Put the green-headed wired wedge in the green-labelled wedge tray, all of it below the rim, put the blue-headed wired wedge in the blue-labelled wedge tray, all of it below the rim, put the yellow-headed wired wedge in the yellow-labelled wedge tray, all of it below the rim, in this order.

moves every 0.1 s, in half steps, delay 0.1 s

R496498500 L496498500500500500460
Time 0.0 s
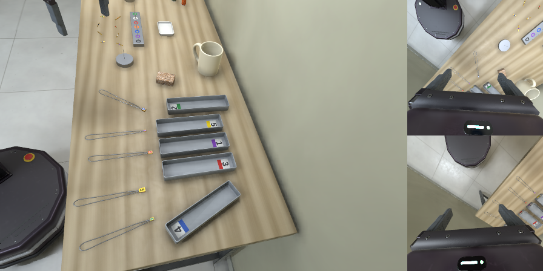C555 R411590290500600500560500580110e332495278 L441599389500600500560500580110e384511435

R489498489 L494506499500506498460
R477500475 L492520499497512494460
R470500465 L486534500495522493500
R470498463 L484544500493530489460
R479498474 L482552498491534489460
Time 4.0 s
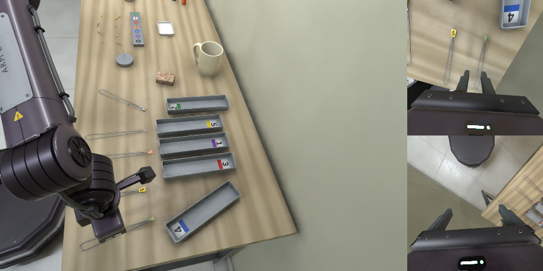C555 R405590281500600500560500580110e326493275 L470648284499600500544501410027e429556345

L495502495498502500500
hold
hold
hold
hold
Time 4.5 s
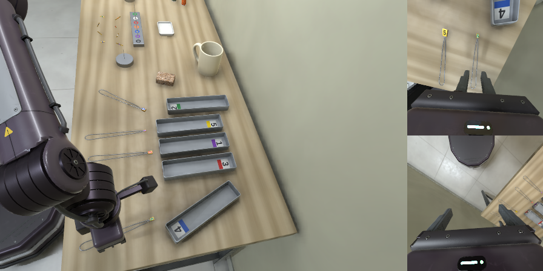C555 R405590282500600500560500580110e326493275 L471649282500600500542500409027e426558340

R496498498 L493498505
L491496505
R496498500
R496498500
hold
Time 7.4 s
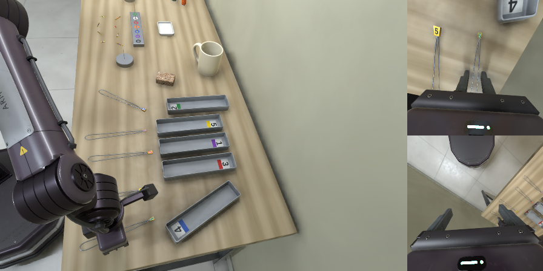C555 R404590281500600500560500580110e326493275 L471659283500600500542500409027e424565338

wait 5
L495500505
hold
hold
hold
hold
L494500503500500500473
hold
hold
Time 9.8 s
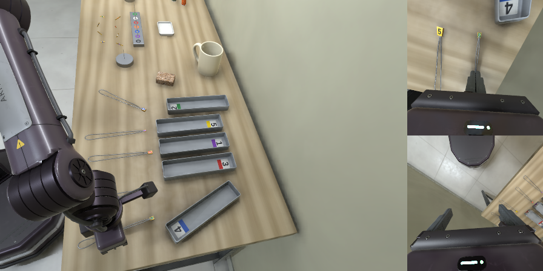C555 R405590281500600500560500580110e326493275 L471654283500600500542500409000e426562340

L527464575502506500500
L535486597502506500500
L540498602502506498500
L540500600500506498500
L540500600500508498500
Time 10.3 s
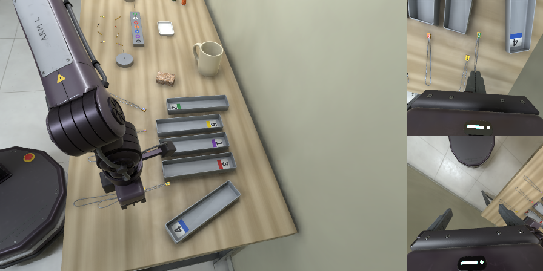C555 R405590282500600500560500580110e326493275 L479647304502600501538500407000e435553360

L540500600502508498500
L540498600502506498500e506492550
L540498600502506498500e504494548
L540500598502506498500e502500548
L540500598502506498500e500508550
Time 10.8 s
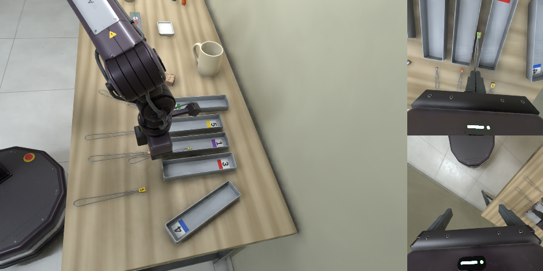C555 R405590282500600500560500580110e326492275 L491647332503600501531500405000e438551380

L540498600502506498500e499512544
L540498600502506498500
L538500600500506498500e498516532
L540500598500506498500e499518526
L540498598502506496500e498516514
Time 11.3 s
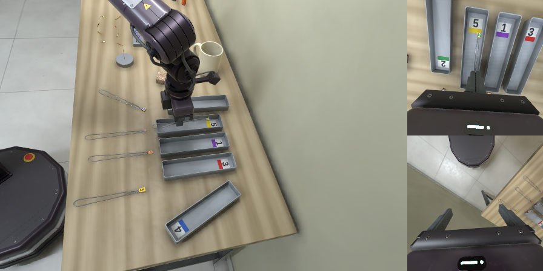C555 R405590282500600500560500580110e326492275 L503648359505600501526500403000e438553393

L539498594502506496500e501522508
L530498581502506498500
L521498560
L510496531500502498500
hold
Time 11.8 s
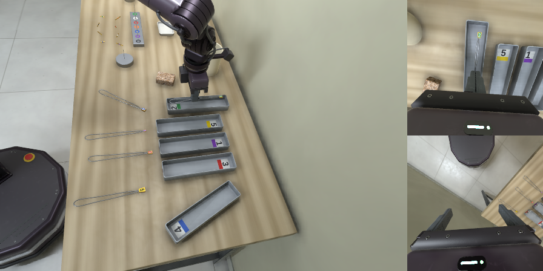C555 R405590282500600500560500580110e326493275 L513648383507600502521500402000e437557396

hold
hold
L496498500
hold
L496506500
L496518498
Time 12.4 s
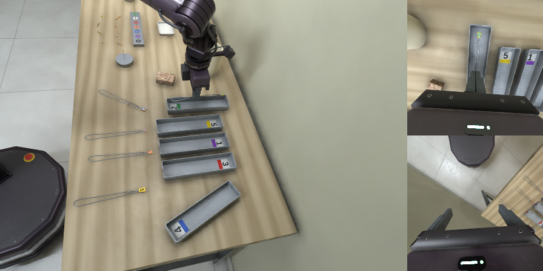C555 R405590282500600500560500580110e326493275 L514648384507600501520500402000e437557397

L496526496
L496528498
L496526500
L494522501
L494514501
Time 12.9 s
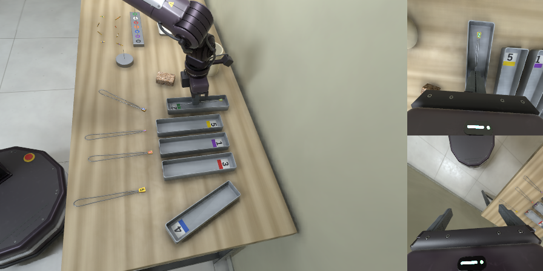C555 R405590282500600500560500580110e326493275 L514655384507600501520500402000e438561394

L496504500
hold
L494498499
hold
hold
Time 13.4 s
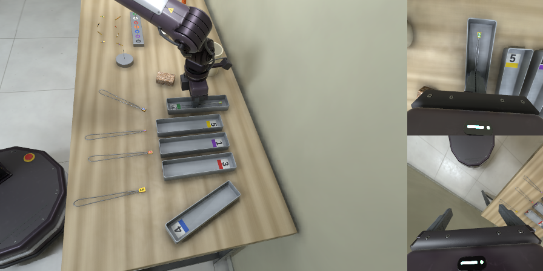C555 R405590282500600500560500580110e326493275 L514658384507600501520500402000e438563394

hold
hold
L496496496
hold
hold
hold
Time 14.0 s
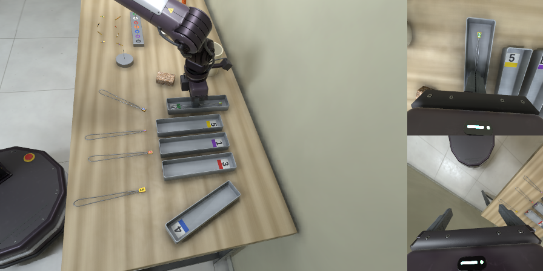C555 R405590282500600500560500580110e326493275 L514657383507600501520500402000e438563394

L494496501500500500517
hold
hold
hold
hold
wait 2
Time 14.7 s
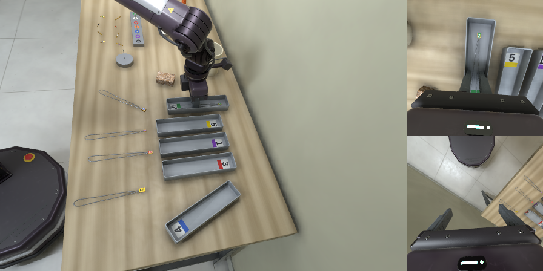C555 R405590282500600500560500580110e326493275 L514657383507600501520500402017e438563394

hold
hold
L496474498
L492452499
L474442501
L452448502500504500500
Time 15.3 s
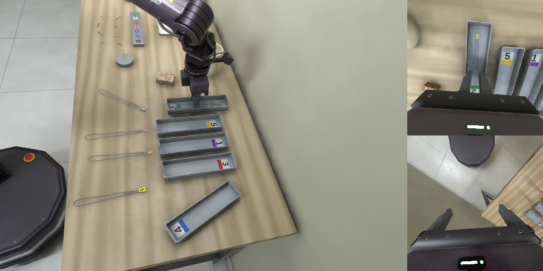C555 R405590281500600500560500580110e326493275 L513651383507600502520500402017e438560396

L434466502500518502500
L420488501500530504500
L405500499501534506500
L393504498501536506500
L389506497498536504500
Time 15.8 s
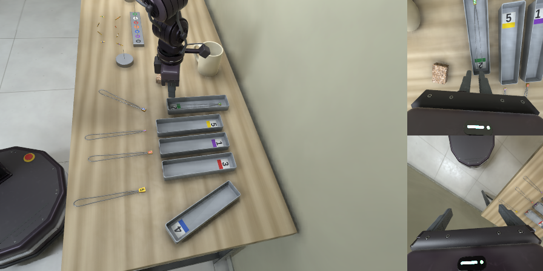C555 R405590282500600500560500580110e326493275 L492646383505600501498501400017e430554417

L385506499498534504500
L387506501501534506500
L391508499501532506500
L411506498500526504500
L434504500500520502500
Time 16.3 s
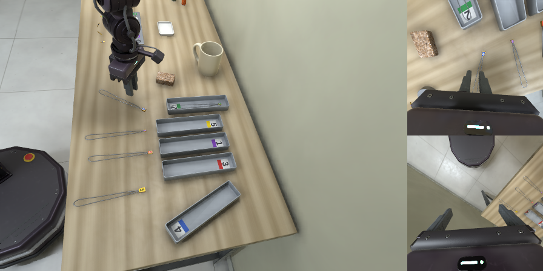C555 R404590282500600500560500580110e326493275 L463648383502600500466500406017e416559435

L464502500500510502500
L488500499500502502500
hold
hold
hold
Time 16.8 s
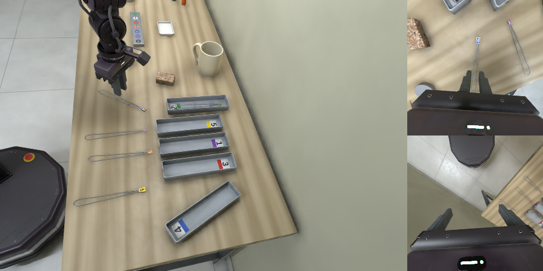C555 R405590282500600500560500580110e326493275 L457649383501600500460500408017e413561439

hold
hold
L498498500
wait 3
L498518500500500500509
L498536500
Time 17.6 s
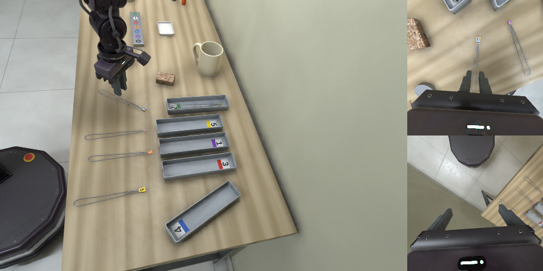C555 R405590282500600500560500580110e326493275 L457649383500600500460500408017e413561439

L498540500
L500534500
L498526500
L496516500
L498506500
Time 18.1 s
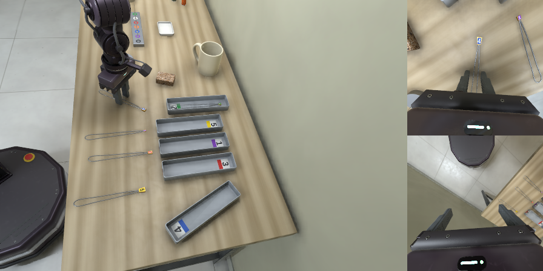C555 R405590282500600500560500580110e326493275 L457658383500600500460500408026e415561437

hold
hold
hold
L498502498500500500474
hold
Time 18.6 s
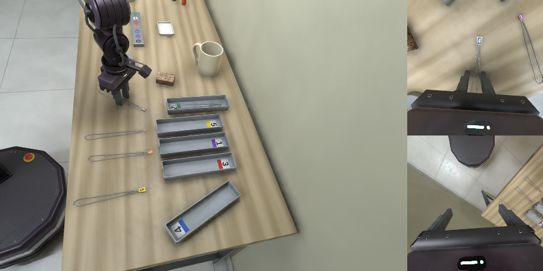C555 R404590282500600500560500580110e326493275 L457659383500600500460500408026e415561437

hold
hold
hold
L498502500
hold
hold
